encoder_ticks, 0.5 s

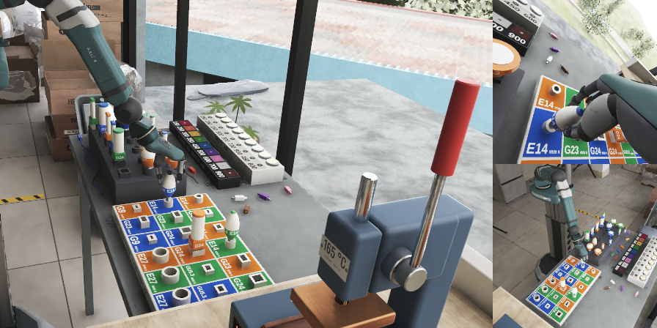R joints -64 68 83 -9 0, 333 588 118, 0 1 -100, 44 90 1, 15, tips 7 25 125, 22 65 125, 7 45 69. Torso joints 937. Base. Camera 1548 176 787, -80 43 -42, 43 90 10
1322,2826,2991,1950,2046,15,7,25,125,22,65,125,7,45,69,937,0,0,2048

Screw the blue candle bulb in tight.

1322,2825,2991,1950,2046,21,16,20,125,14,71,125,7,45,69,937,0,0,2048
